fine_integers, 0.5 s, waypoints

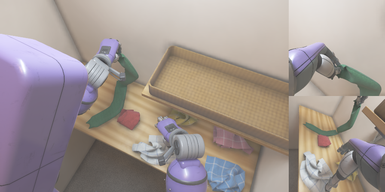R 380 -131 963, 0 0 -100, 65 76 0, 96, tips 15 -12 123, 21 106 124, 4 107 125, -13 107 122. L 571 158 1097, 45 15 -88, -84 -28 -47, 0, tips 16 -43 122, 21 -59 125, 4 -58 125, -12 -54 121. Base. Camera 132 -212 1748, 42 26 -87, 44 -90 -5
37985,-13063,96264,-10794,-29480,-14,9600,1506,-1208,12306,2104,10598,12412,396,10653,12525,-1252,10673,12161,57085,15839,109656,-22014,15934,-4008,0,1603,-4328,12194,2075,-5872,12506,414,-5758,12468,-1204,-5378,12144,0,0,0

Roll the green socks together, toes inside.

37991,-13052,96259,-10795,-29479,-11,9600,1492,-1200,12307,2112,10562,12425,393,10631,12533,-1256,10666,12164,58694,17981,107880,-22025,15929,-3995,0,1634,-5288,11807,2030,-4955,12180,447,-5435,12345,-1205,-5372,12145,-5,11,3
